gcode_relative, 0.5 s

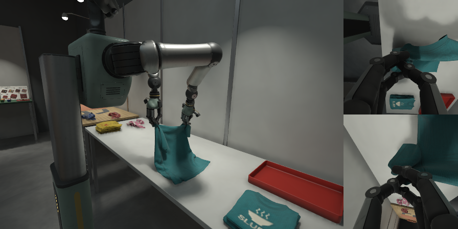R 619 -21 227, 23 35 -91, -97 0 -25, 0, tips 0 -1 141, 23 -7 141, 0 14 150, -23 -11 141. L 339 -20 273, 0 0 -100, 100 -1 0, 0, tips 0 2 142, 23 7 141, 0 -13 150, -23 8 141. Base. Camera -220 -789 533, 65 72 -22, 74 -67 1

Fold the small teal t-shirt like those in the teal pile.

T1 G91 G1 X0.0 Y41.2 Z-41.8 A0.5 B-0.3 C0.5 S0.0
T2 G91 G1 X0.0 Y41.6 Z-42.6 A0.0 B0.0 C0.0 S0.1
